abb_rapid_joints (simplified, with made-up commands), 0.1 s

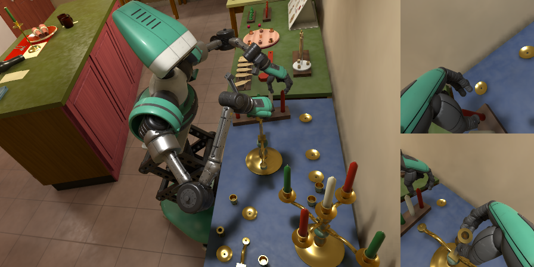R joints 59 49 -29 133 74 -87 53, 413 -77 292, -12 37 -92, 94 34 1, 21, tips 14 27 124, 24 63 125, 6 63 125, -10 43 56, -22 42 51. L joints 76 59 -61 129 53 -88 62, 479 167 205, 0 0 -100, -100 0 0, 43, tips 15 -18 125, 24 -76 126, 6 -76 125, -10 -41 66, -22 -39 59. Torso joints 219. Base. Camera 503 -862 1022, -29 65 -70, 96 20 -22
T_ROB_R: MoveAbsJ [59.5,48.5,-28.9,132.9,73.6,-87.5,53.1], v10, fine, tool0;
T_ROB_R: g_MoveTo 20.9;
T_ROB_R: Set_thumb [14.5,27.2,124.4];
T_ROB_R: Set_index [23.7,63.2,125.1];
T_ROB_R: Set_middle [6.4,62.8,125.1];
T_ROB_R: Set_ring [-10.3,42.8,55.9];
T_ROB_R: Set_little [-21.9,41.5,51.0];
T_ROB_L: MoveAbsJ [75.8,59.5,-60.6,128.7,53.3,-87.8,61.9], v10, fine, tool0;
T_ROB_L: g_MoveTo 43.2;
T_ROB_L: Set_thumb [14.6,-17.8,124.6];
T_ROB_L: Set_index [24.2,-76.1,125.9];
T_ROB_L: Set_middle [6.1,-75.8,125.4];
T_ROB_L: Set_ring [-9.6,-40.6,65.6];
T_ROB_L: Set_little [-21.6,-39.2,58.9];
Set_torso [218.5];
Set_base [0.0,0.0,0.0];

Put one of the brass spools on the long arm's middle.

T_ROB_R: MoveAbsJ [57.8,49.2,-29.8,133.8,71.4,-86.2,52.5], v80, fine, tool0;
T_ROB_R: g_MoveTo 5.8;
T_ROB_R: Set_thumb [15.4,43.7,120.1];
T_ROB_R: Set_index [22.5,56.8,123.0];
T_ROB_R: Set_middle [5.4,54.3,121.6];
T_ROB_R: Set_ring [-10.6,43.2,55.7];
T_ROB_R: Set_little [-21.4,41.3,51.4];
T_ROB_L: MoveAbsJ [75.8,59.5,-60.6,128.8,53.3,-87.8,62.0], v10, fine, tool0;
T_ROB_L: g_MoveTo 43.0;
T_ROB_L: Set_thumb [14.7,-18.4,124.6];
T_ROB_L: Set_index [24.2,-75.7,125.8];
T_ROB_L: Set_middle [6.1,-75.0,125.4];
T_ROB_L: Set_ring [-9.7,-40.6,64.7];
T_ROB_L: Set_little [-21.3,-39.3,58.7];
